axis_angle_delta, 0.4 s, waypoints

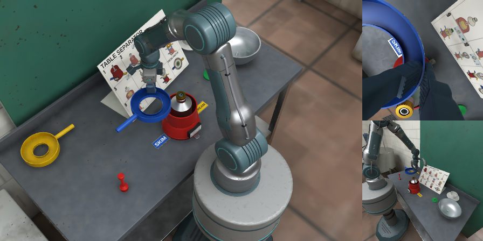R 464 -153 236, 2 1 -100, 50 -87 0, 3. Base. Camera -122 645 1442, 28 -49 -82, -87 -49 0

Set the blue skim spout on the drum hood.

position: -5.6 -10.2 0.4; rotation: -0.68 0.73 -0.09 0.5; gripper: 0.0
base: 0.0 0.0 0.0
